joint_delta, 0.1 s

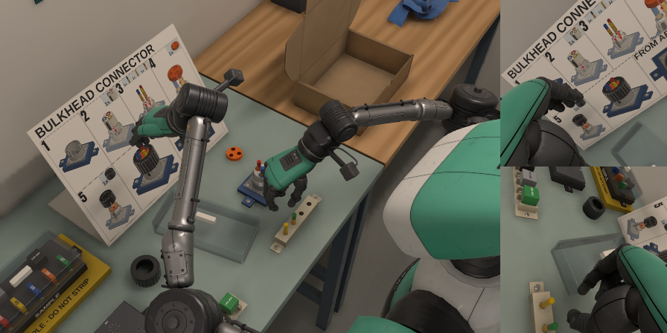R joints 64 54 -55 126 74 -69 8, 421 -72 98, -1 1 -100, 54 84 1, 10, tips 15 29 125, 15 64 125, 6 44 72, -10 40 64, -22 39 59. L joints 93 21 -59 85 50 -97 51, 601 48 245, 0 0 -100, -100 0 0, 96, tips 15 12 123, 21 -106 124, 4 -106 125, -13 -107 122, -28 -104 102. Torso joints 238. Camera 25 539 1079, 40 -51 -77, -78 -62 0

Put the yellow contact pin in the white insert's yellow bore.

R479501487526475513509499t500500500i500499500m500500501r500500501l500500501
